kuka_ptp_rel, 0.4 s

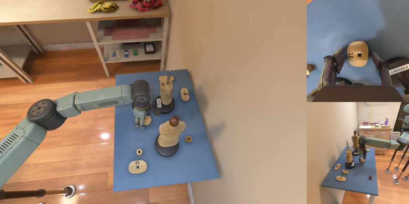R joints -44 86 79 67 98 99 29, 850 121 804, -1 0 -100, 78 62 0, 76. Torso joints 604. Base. Camera 733 -178 1518, 25 44 -86, 87 -48 1

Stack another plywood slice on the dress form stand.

PTP_REL {A1 -0.02, A2 -0.28, A3 0.21, A4 0.03, A5 0.17, A6 -0.31, A7 0.00}
